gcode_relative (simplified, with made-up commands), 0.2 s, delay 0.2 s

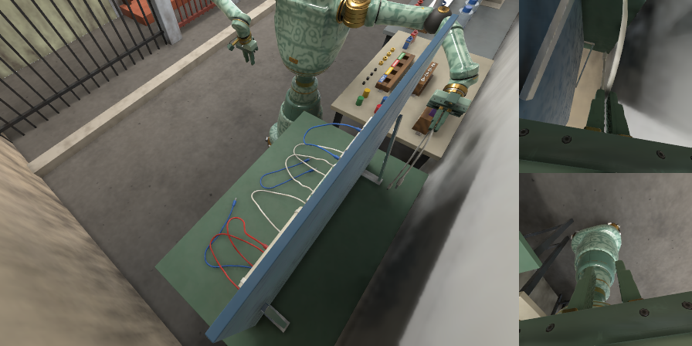R 345 -140 1061, -13 1 -99, -1 -100 -1, 30. L 353 754 1177, 90 10 -42, -11 99 1, 5. Base. Camera 1156 698 1859, -35 -37 -86, -66 75 -6

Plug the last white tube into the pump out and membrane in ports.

T2 G91 G1 X0.0 Y0.0 Z0.0 A0.0 B0.0 C0.0 S0.0
